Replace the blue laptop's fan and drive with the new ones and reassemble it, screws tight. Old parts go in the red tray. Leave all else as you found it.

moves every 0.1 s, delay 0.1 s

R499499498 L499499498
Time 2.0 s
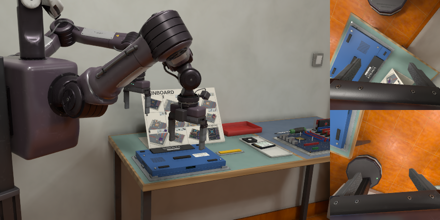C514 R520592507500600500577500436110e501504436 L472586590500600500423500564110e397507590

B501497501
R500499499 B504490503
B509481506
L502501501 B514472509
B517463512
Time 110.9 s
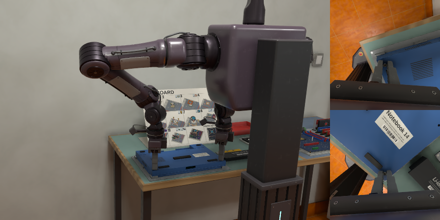C514 R563635581500600500523500597008e607539633 L494635553500600500493500600008e447526509

R500500500500447500500 L502499499500447500500
R500500500500447500500 L502499499500447500500
R500500500500451500510e490485500 L502500499500451500510
R500500499499470500507 L502500499500470500507
hold
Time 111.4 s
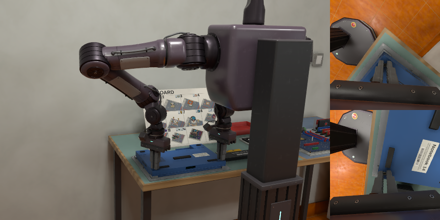C514 R563635582500600501432500573007e602530634 L494635553500600500413500550007e447526509

hold
R502499500500504501500 L501499500500504500500
R502499499501523501500 L501499500500523500500
R502500498500542500500e507511500 L501499500500542500500
R501500499500550500500 L500499500500550500500
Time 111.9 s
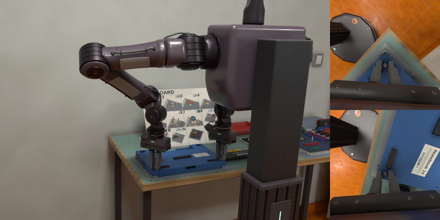C514 R563635582500600500436500577014e602531634 L494635553500600500417500555014e447526509

R501500500500552500500 L500499500500552500500
R501500499500552500500 L501500500500552500500
R501500499500549500486e507512498 L501500500501549500486e499497503
R501499499500530500500 L501499500501531500500
R501499499500507500500 L501499499500507500500
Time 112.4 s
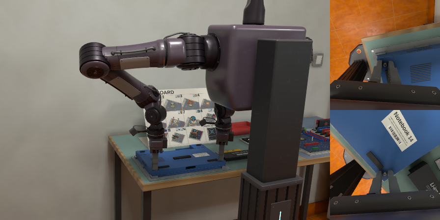C514 R563635581500600500527500596014e607539633 L494635553500600500498500600014e447526510

R502500499500480500500 L501499499500479500500
R502500499500458500500 L501499499500458500500
R501500499500448500500e490486501 L501499498500449500500
R501500500500447500500 L501499498500447500500
R501500500500447500500e489484500 L502499498500447500500
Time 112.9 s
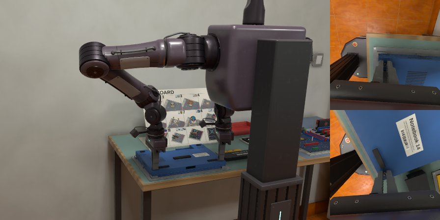C514 R563635581500600500484500599007e605536634 L494635553500600500455500589008e447526509

R501500499500451500510 L502499498499451500510
R501500499500470500507 L502499499499470500506
hold
hold
R502500499500504501500 L501499499500504500500
